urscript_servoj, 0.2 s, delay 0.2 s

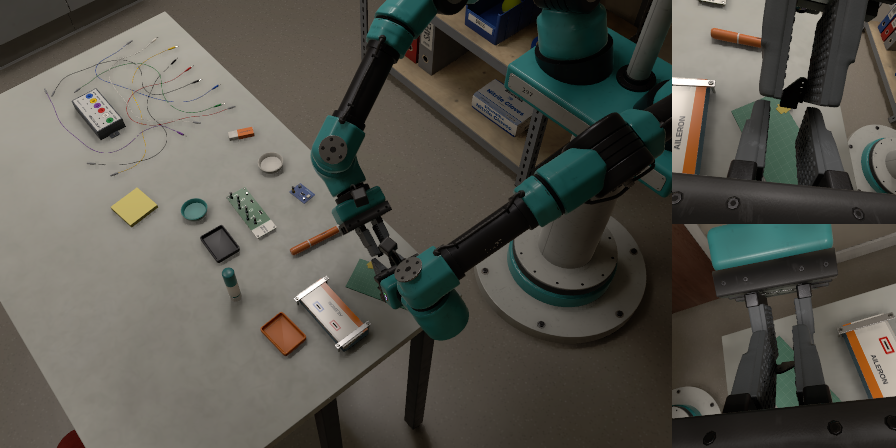R joints -7 60 62 49 54 -103, 779 -1 158, 14 85 -50, 99 -17 -1, 17. L joints -4 71 44 44 78 73, 781 20 122, -16 -87 -46, -99 17 2, 24. Camera 1270 551 1280, -34 -47 -82, -77 64 -5
servoj([-0.1274, 1.0517, 1.0851, 0.8533, 0.9346, -1.7978]) # right
rq_move(209) # right
servoj([-0.0768, 1.2378, 0.7601, 0.7596, 1.3624, 1.2767]) # left
rq_move(190) # left

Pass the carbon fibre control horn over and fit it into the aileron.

servoj([-0.1326, 1.0412, 1.0978, 0.8445, 0.8730, -1.7318]) # right
rq_move(255) # right
servoj([-0.0423, 1.1983, 0.7963, 0.7496, 1.3860, 1.2557]) # left
